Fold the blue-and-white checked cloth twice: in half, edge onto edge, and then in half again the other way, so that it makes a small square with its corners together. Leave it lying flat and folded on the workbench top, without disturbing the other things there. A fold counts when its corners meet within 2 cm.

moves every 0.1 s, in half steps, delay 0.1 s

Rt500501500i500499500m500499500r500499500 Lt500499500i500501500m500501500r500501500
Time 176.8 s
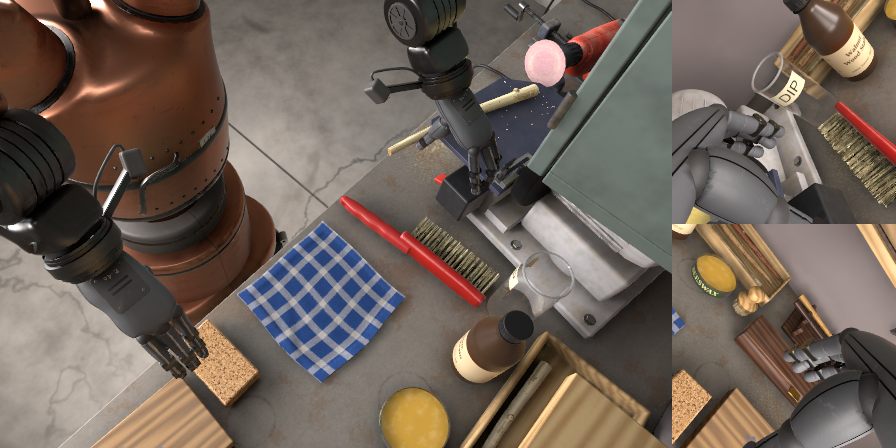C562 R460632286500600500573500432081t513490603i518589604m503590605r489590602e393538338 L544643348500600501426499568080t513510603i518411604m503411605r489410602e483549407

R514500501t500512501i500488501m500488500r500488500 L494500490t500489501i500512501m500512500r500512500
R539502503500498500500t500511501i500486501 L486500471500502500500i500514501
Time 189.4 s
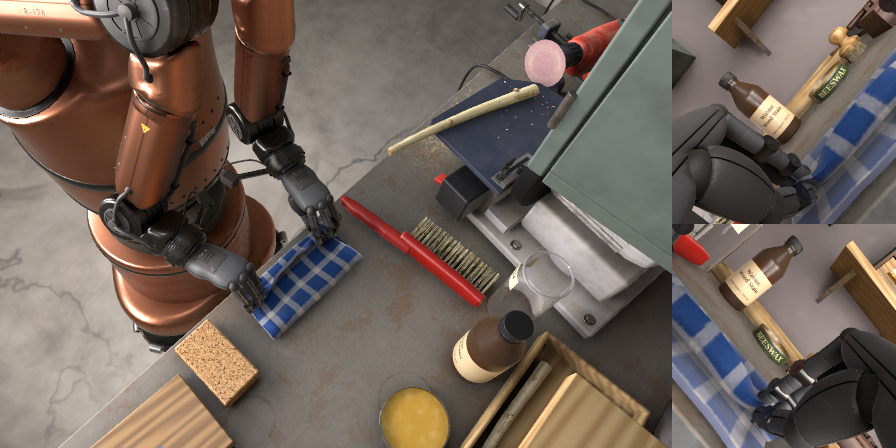C562 R478680312549582470570443458000t513527604i518539604m503537605r489538602e456588357 L502680338536582456448557564000t513474604i518461605m504462605r489462602e480582375

R495484503 L495482503
R492490502 L491490505
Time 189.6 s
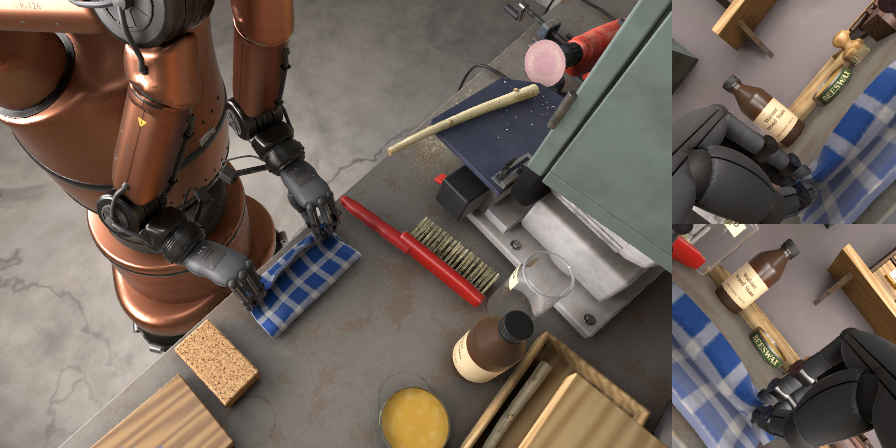C562 R478678312549582470570443458000t513527604i518539604m503537605r489538602e455586357 L501678338536582456448557564000t513474604i518461605m504462605r489462602e479580375

R490498503 L488500507
R494510501 L491510505
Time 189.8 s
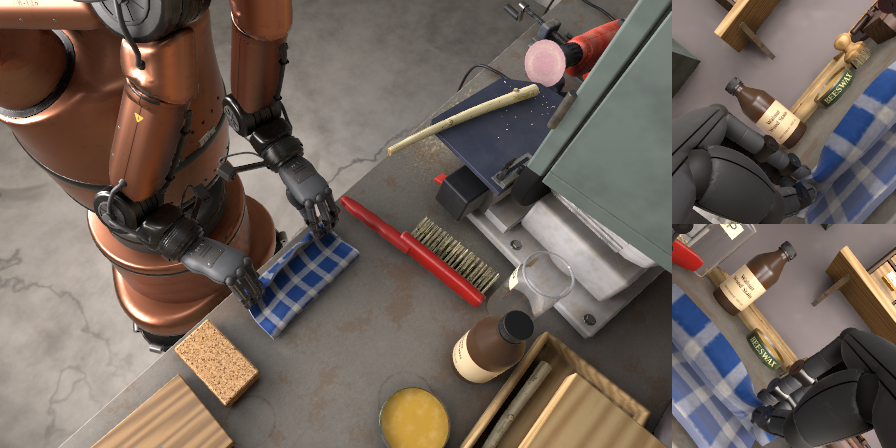C562 R477676312549582470570443458000t513527604i518539604m503537605r489538602e455585357 L500677339536582456448557564000t513474604i518461605m504462605r489462602e479579375

R498518501 L497516502
R500518500 L498518501
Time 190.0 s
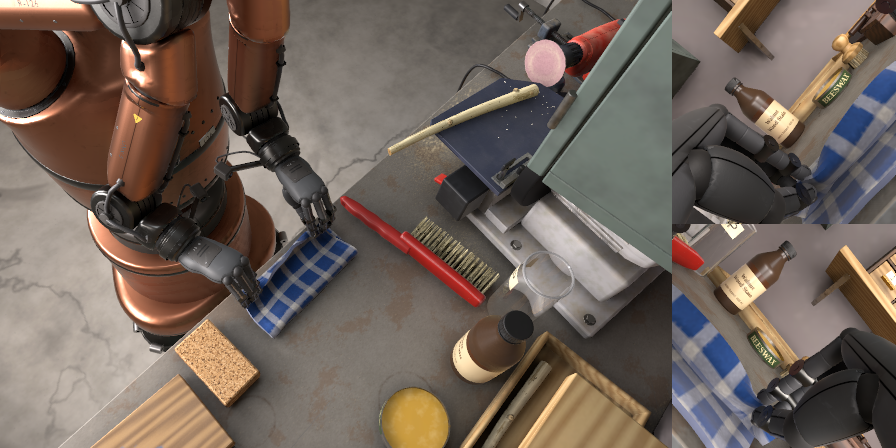C562 R476678312549582470570443458000t513527604i518539604m503537605r489538602e456587356 L499678339536582456448557564000t513474604i518461605m504462605r489462602e479581375

R498514501 L500516500e514520501
R498508501 Le515512505
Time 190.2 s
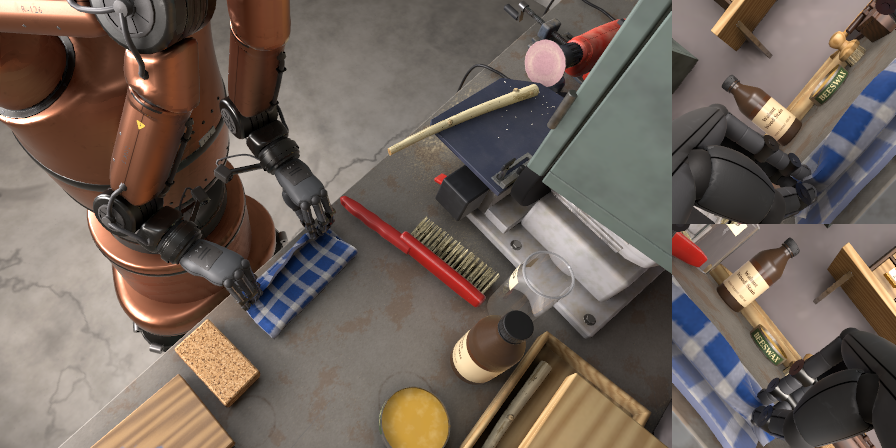C562 R476680312549582470570443458000t513527604i518539604m503537605r489538602e456589356 L499680339536582456448557564000t513474604i518461605m504462605r489462602e480583375

hold
hold
